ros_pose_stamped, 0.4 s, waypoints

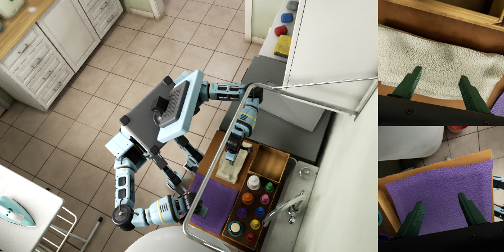R 513 -210 101, 0 0 -100, -96 -27 0, 60. L 452 143 67, 0 0 -100, 29 -96 0, 67. Base. Camera 879 -318 1596, -43 25 -87, 72 68 -16
right_pose: {position: {x: 0.5131, y: -0.2099, z: 0.1014}, orientation: {x: -0.798, y: 0.603, z: 0.001, w: 0.003}}
right_gripper: {position: 0.0605}
left_pose: {position: {x: 0.4520, y: 0.1430, z: 0.0675}, orientation: {x: 0.989, y: 0.148, z: 0.000, w: 0.000}}
left_gripper: {position: 0.0673}
base: {forward: 0.0000, left: 0.0000, turn_left: 0.000}

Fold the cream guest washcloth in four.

right_pose: {position: {x: 0.5150, y: -0.2191, z: 0.0946}, orientation: {x: -0.798, y: 0.603, z: 0.000, w: 0.002}}
left_pose: {position: {x: 0.4518, y: 0.1412, z: 0.0379}, orientation: {x: 0.989, y: 0.148, z: 0.003, w: 0.003}}
left_gripper: {position: 0.0703}
base: {forward: 0.0002, left: -0.0002, turn_left: 0.000}
